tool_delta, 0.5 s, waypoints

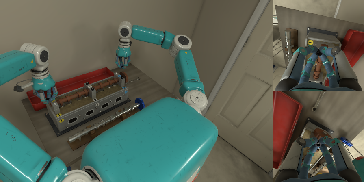R -16 536 853, 1 100 0, 43 0 -91, 11, tips 0 -12 123, 11 0 123, 0 12 124, -12 0 123. L -315 540 538, 0 100 1, -99 0 -11, 9, tips 0 12 123, 12 0 123, 0 -10 123, -12 0 123. Base. Camera 732, 8 64 76, 99 -12 0

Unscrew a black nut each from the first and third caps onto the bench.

R532498510500500587489t500506497i494499497m498492496r508499496 L510519512500501588491t500494497i495499497m500508496r505499498 B500500500
